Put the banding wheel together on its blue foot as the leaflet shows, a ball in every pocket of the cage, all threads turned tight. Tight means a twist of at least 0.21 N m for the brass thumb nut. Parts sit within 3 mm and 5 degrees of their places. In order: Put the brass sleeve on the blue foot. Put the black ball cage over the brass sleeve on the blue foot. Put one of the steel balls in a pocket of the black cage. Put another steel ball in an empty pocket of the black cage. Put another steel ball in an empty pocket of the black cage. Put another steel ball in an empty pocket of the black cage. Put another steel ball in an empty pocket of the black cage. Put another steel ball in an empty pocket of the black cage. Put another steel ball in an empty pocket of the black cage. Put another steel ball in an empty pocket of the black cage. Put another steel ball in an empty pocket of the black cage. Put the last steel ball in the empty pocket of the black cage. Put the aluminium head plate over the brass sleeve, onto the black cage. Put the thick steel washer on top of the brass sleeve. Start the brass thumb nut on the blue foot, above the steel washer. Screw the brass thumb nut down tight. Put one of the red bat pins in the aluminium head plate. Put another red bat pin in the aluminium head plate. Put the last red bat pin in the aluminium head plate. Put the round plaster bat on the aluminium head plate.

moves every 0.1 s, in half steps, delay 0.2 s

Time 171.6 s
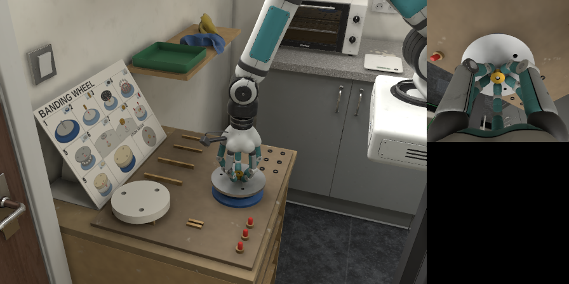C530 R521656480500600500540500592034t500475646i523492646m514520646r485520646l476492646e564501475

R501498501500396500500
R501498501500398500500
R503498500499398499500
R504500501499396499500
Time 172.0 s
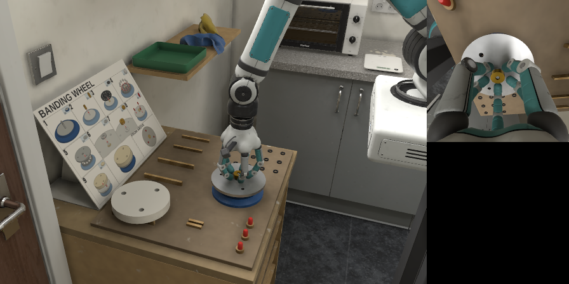C530 R521656480500600501463500593035t500474646i524492646m515521647r485521646l476492646e564501475

R503500503499396501500
R501498501499396501500
R503496500500396500500
R503498500500396500500
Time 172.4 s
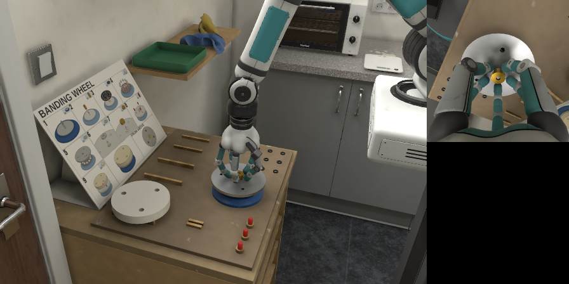C530 R521656480500600500413500549035t500474646i524492646m515521647r485521646l476492646e564501476

R501498501500396500500
R501498501500398500500
R503498503500398500500
R504498501501396501500
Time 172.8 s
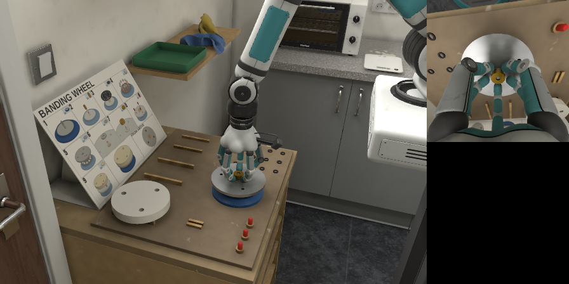C530 R521656480500600500407500463035t500474646i524492646m515521647r485521646l476492646e564501475

R503498500500396500500
R503498500500396500500
R501500501499396501500
R501498501499398501500
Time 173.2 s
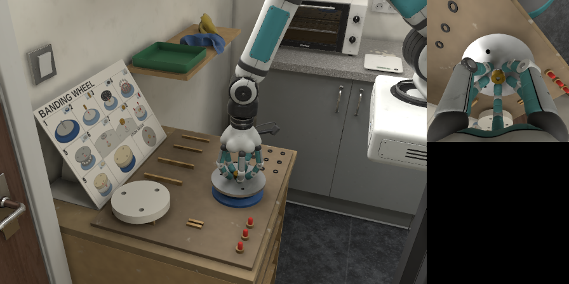C530 R521656480500600500452500413035t500474646i524492646m515521647r485521646l476492646e564501475

R501498501500398500500
R504498501500396500500
R504498501500396500500
R501498501501396501500t500503500i496501500m498497500r502497500l503501500
